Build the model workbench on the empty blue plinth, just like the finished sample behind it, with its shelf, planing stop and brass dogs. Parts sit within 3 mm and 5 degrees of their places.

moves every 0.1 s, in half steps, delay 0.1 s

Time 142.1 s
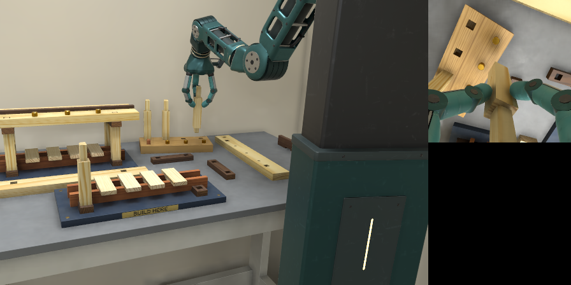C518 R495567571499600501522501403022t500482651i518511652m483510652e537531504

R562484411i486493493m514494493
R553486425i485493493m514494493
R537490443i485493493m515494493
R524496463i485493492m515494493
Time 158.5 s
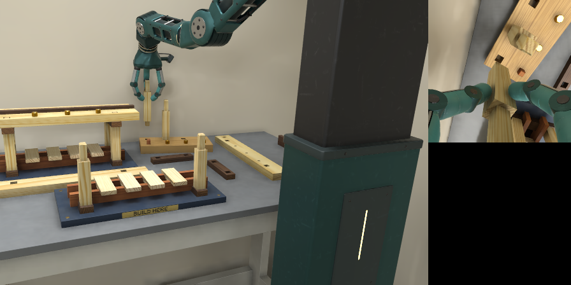C518 R450561588499600501522501402023t500482651i517510652m482511652e500509523

R476396453499496498500i485493493m514493493
R461424423499494498500i485493493m514493493
R450446401499494498500t500507497i485493492m514493493
R443470389497494500500i485493492m514493493
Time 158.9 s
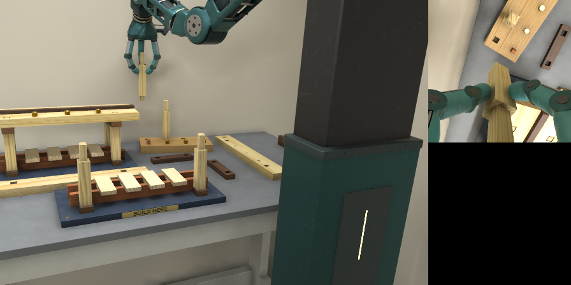C518 R444541576500600501525501403023t500482651i517510652m482511652e494509517

R442484384497494500500i485493492m514493493
R445494382499494498500i485494493m514493493
R449496381500492500500i485494493m514493493
R456498380500492500500i485494493m514494493
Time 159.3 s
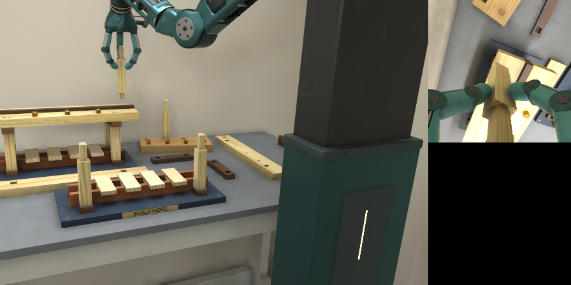C518 R432538552500600501529501404023t500482651i517510652m482511652e489511505

R464498376497492500500i485494493m514494493
R472496374497494500500i485494493m514494493
R480498373499494498500i485494493m514494493
R488500371499492498500i485494492m514494493
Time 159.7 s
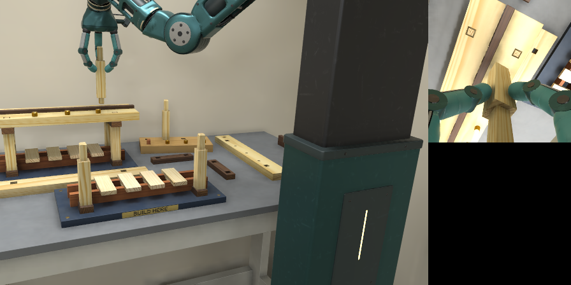C518 R425538526499600500534500406023t500482651i517510652m482511652e486514492

R497498372497492500500i485494492m514494493
R505498373497492500500i485494492m514494493
R509502374497492500500i485494493m514494493
R510516382497494500500i485494493m515494493
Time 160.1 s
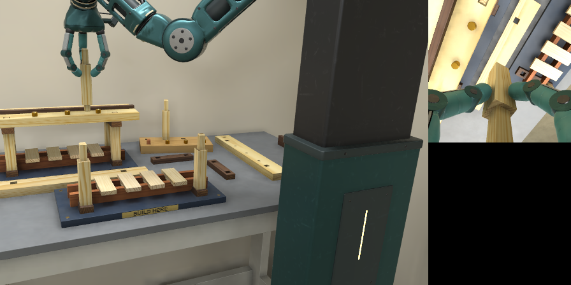C518 R424538499500600500540500408023t500482651i517510652m482511652e487517478

R509536396499494498500i485494493m515494493
R505568422i484494493m515494493
R503598451499496498500i484494493m515494493
R501616476i484494493m515494493
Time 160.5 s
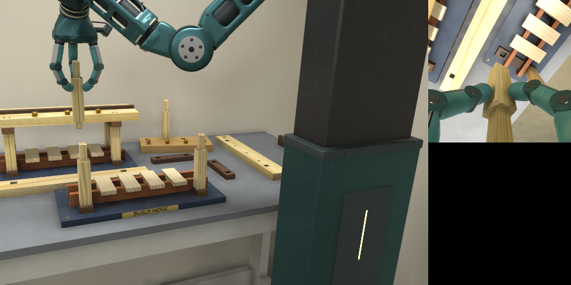C518 R426548480500600499543499410023t500482651i517510652m482511652e493521470

R501618492498500501500i484494492m515494493
R500600500i484495492m515494493
R501578502i484495492m515495493
R501552502i484495492m515495493
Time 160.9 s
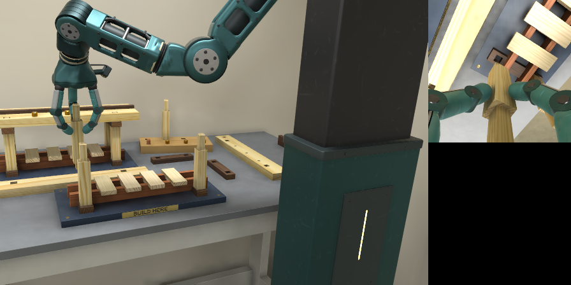C518 R426570478500600499543498410023t500482651i517510652m482511652e498525470

R501532502i484495493m515495493
R500514500i484495493m515495493
Ri484495493m515495493
Ri484495492m515495493
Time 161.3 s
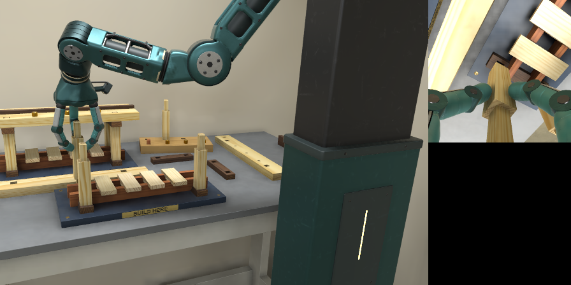C518 R426576478500600498543499410023t500482651i517510652m482511652e499526470

Ri484495492m515495493
R500500500i484495493m515495493
R500504500i484495493m515495493
R498508501i484495493m516495493
R498506501t500506498i484495493m516495493
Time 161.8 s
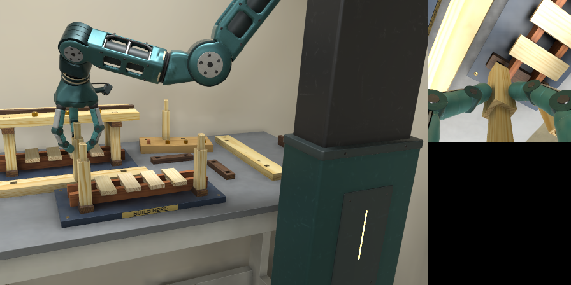C518 R426577478500600499543499410023t500482651i517510652m482511652e499526470

Ri484495493m516495493
R500500500i484495493m516495493
Ri483495492m516495493
R500502500i483495492m516495493
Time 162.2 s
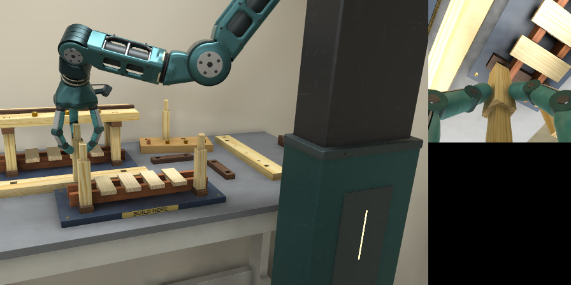C518 R426578478500600498543499410023t500481652i517510652m482511652e499526470

Ri483495492m516495493
R500502500i484495492m516495492
R502502499i484495492m516495492
Ri484495492m516495492
